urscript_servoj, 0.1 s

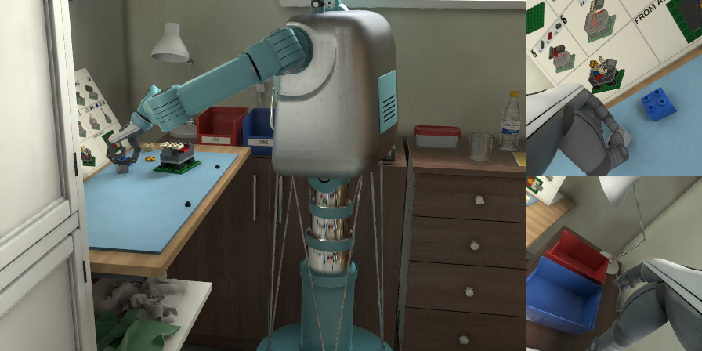R joints -9 59 65 131 82 -109 13, 300 -468 284, 0 0 -100, 100 0 0, 96, tips 15 -12 123, 21 106 124, 4 106 125. L joints 64 36 -75 92 27 -84 89, 565 235 25, 0 0 -100, -85 -53 0, 0, tips 18 -35 106, 19 -55 108, 7 -44 65. Torso joints 333. Base. Camera -590 1696 557, 41 -86 -29, -90 -43 0
servoj([-0.1594, 1.0341, 1.1423, 2.2807, 1.4232, -1.8949, 0.2206]) # right
rq_move(0) # right
set_thumb([0.015, -0.012, 0.123]) # right
set_index([0.021, 0.106, 0.124]) # right
set_middle([0.004, 0.106, 0.125]) # right
servoj([1.1238, 0.6369, -1.3165, 1.6066, 0.4796, -1.4655, 1.5481]) # left
rq_move(255) # left
set_thumb([0.018, -0.035, 0.106]) # left
set_index([0.019, -0.055, 0.108]) # left
set_middle([0.007, -0.044, 0.065]) # left
set_torso([0.333])
set_base([0.000, 0.000, 0.0000])

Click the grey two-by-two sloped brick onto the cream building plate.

servoj([1.1255, 0.6352, -1.3161, 1.6082, 0.4807, -1.4696, 1.5483]) # left
rq_move(252) # left
set_thumb([0.018, -0.033, 0.106]) # left
set_index([0.019, -0.057, 0.108]) # left
